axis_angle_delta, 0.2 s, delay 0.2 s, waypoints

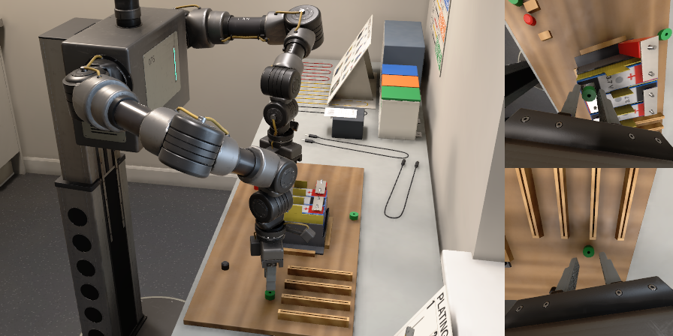R 499 -298 74, -1 0 -100, 35 -94 0, 38. L 439 35 142, 0 0 -100, 91 -42 0, 31. Base. Camera 798 -1446 1009, -25 84 -48, 96 28 -1

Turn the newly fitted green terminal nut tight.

right position: 0.0 0.0 0.0
left position: 0.0 0.0 0.0; rotation: 0.00 0.01 1.00 56.9
base: 0.0 0.0 0.0
